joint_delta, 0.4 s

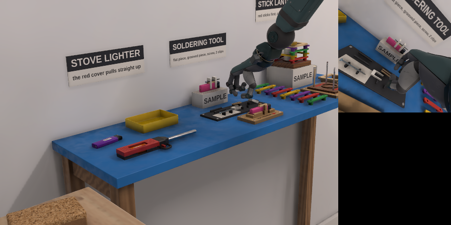R joints -18 27 116 -3 7, 586 189 27, 4 9 -99, 98 20 5, 8, tips 18 30 106, 18 63 107, 7 43 74. Torso joints 569. Base. Camera -535 919 391, 88 -39 -29, -41 -91 -4

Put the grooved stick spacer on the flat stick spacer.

R499520501479501499i500500500m500501500 B500500500
